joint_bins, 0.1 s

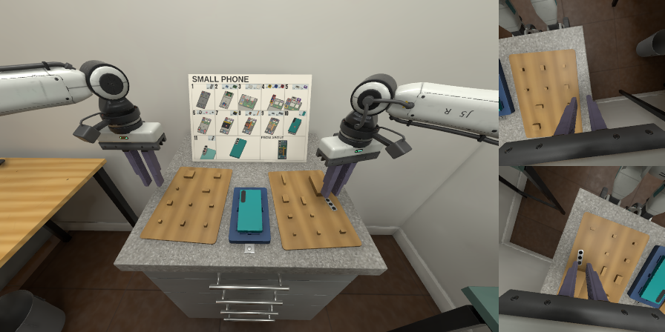R joints 104 44 -101 96 -80 88 -143, 484 -222 50, 0 1 -100, -24 97 1, 20. L joints 112 45 -110 89 105 -86 40, 508 266 67, 0 0 -100, 2 100 0, 23. Torso joints 308. Base. Head 0 40. Camera 155 0 417, 77 0 -64, 0 -100 0

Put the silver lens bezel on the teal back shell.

128 129 128 128 128 128 127 40 128 128 128 128 128 128 128 47 128 128 128 128 128 128
